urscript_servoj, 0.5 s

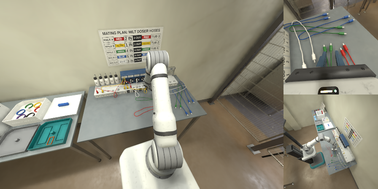R joints 12 48 103 -56 57 -33, 524 -253 62, -28 -65 -71, -91 41 -2, 28. Torso joints 566. Base. Head -17 47. Camera 1 127 747, 65 -20 -73, -29 -96 0
servoj([0.2030, 0.8415, 1.7920, -0.9783, 0.9919, -0.5802])
rq_move(189)
set_torso([0.566])
set_base([0.000, 0.000, 0.0000])
set_head([-0.2987, 0.8205])

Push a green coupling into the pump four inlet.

servoj([0.2236, 0.8587, 1.7874, -0.9875, 0.9837, -0.5755])
rq_move(205)
set_base([0.000, 0.000, -0.0002])
set_head([-0.2985, 0.8177])
